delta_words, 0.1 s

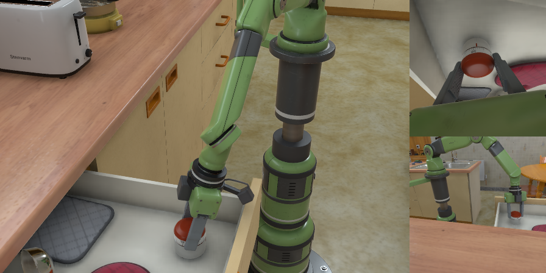R -37 660 678, -26 97 -3, 12 0 -99, 61. Camera 702, 0 54 84, 100 1 0

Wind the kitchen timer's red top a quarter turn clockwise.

R down 2 ccw 9 close 9
